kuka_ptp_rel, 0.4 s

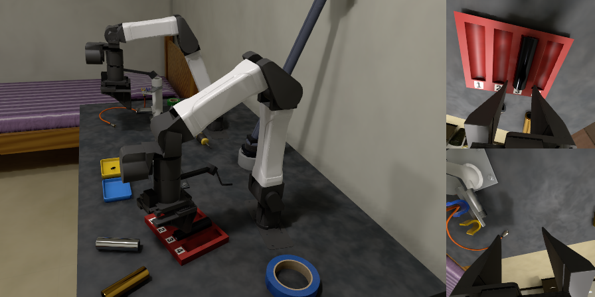R joints 1 22 76 79 91 1, 397 -298 126, 4 -2 -100, 1 100 -2, 75. L joints -8 0 120 58 91 15, 290 325 53, 4 3 -100, -39 92 1, 46. Camera 385 956 591, -25 -85 -47, -97 25 6

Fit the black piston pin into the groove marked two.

L: PTP_REL {A1 -0.17, A2 1.51, A3 3.74, A4 -5.18, A5 -0.01, A6 -0.20}
